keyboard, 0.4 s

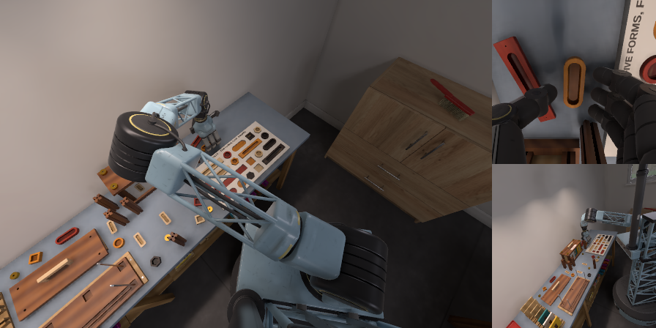R -203 890 632, 0 100 0, 67 0 -74, 46, tips 0 -36 176, 30 33 178, 0 34 178, -30 33 178. Base. Camera 1723, 0 87 49, 100 0 0

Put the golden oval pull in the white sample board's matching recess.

> f16 x1
